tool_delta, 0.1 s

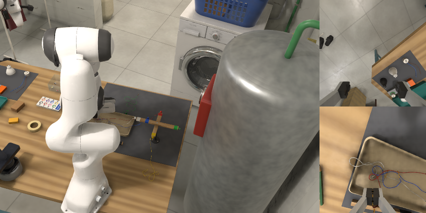R -240 1166 1045, -1 100 3, 99 1 15, 1. L -735 991 1563, 4 100 5, 55 2 -83, 80. Camera 1218, 5 72 70, 100 -7 0

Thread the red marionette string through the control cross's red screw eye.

R497501512499501500499
